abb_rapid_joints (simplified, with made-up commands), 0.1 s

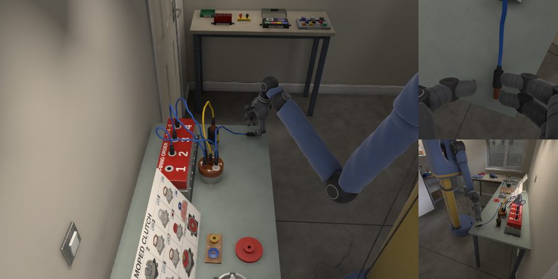R joints 5 12 113 105 -7 -106 19, -88 -883 85, 6 -19 -98, -60 -79 12, 31, tips 0 -28 158, 15 26 160, -15 26 160. Torso joints 921. Base. Camera 1105 -270 1193, -60 -44 -66, -59 81 -1
MoveAbsJ [5.2,12.4,113.3,105.3,-7.0,-105.9,19.2], v10, fine, tool0;
g_MoveTo 31.4;
Set_thumb [0.0,-27.5,158.5];
Set_index [15.2,26.2,159.9];
Set_middle [-15.2,26.4,159.6];
Set_torso [920.8];
Set_base [0.0,0.0,0.0];

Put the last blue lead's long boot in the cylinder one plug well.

MoveAbsJ [1.4,15.2,111.3,98.2,-8.9,-109.3,18.6], v300, fine, tool0;
g_MoveTo 31.6;
Set_thumb [0.0,-28.0,158.3];
Set_index [15.2,27.2,159.8];
Set_middle [-15.2,26.9,159.8];
Set_base [0.1,-0.1,0.0];
